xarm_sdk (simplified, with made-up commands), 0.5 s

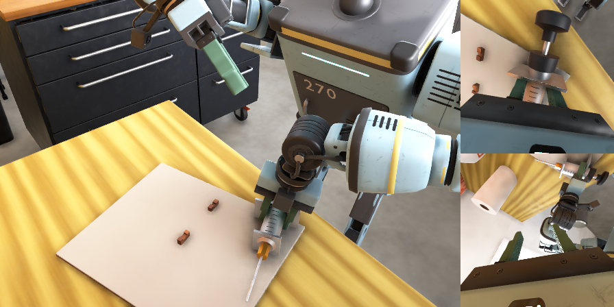R 561 53 360, -4 70 -71, -70 -53 -48, 60. L 482 85 34, 6 -20 -98, -37 91 -20, 38. Base. Camera 947 381 648, -58 -51 -63, -66 75 -1
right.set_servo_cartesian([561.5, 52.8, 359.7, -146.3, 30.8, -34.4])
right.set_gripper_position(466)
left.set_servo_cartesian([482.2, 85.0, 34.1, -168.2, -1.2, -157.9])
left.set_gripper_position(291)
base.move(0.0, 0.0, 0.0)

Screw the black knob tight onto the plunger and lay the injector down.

right.set_servo_cartesian([561.2, 52.8, 359.9, -146.3, 30.8, -34.4])
left.set_gripper_position(438)
base.move(0.0, -0.1, 0.0)
